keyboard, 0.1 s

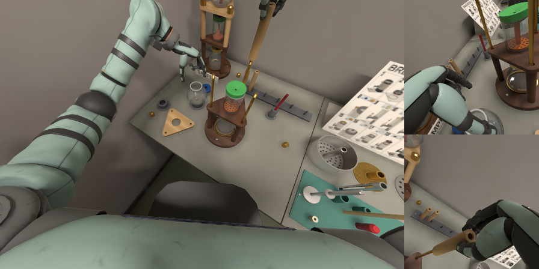R 133 135 342, 0 100 0, 75 0 66, 14, tips 13 23 104, 20 51 105, 5 50 105. L -33 350 404, 10 94 -33, -96 0 -29, 48, tips 13 2 105, 13 -80 106, 5 -37 62. Base. Head 4 55. Camera 1321, -1 90 43, 100 1 0

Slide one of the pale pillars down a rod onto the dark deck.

R> f1 x14
